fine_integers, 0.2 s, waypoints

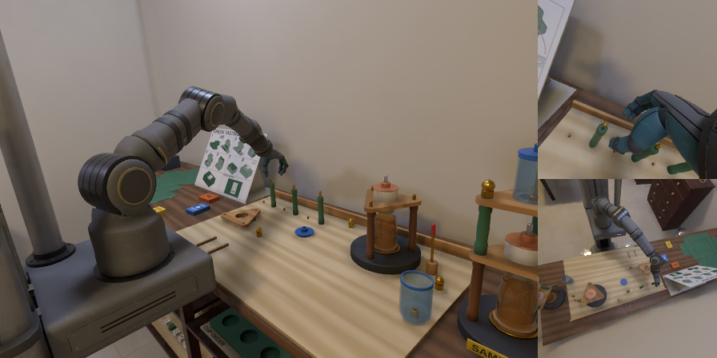R 658 274 153, 7 28 -96, 97 -24 0, 42, tips 12 12 104, 18 67 105, 4 67 106. Base. Camera -94 -618 492, 60 74 -30, 76 -65 -8
65804,27396,15275,-23113,-18169,-3480,4227,1243,1197,10429,1785,6673,10541,369,6695,10568,0,0,0

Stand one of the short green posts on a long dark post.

66203,28501,13617,-23115,-18170,-3478,3250,1243,1797,10429,1785,6173,10541,369,6095,10568,5,8,1
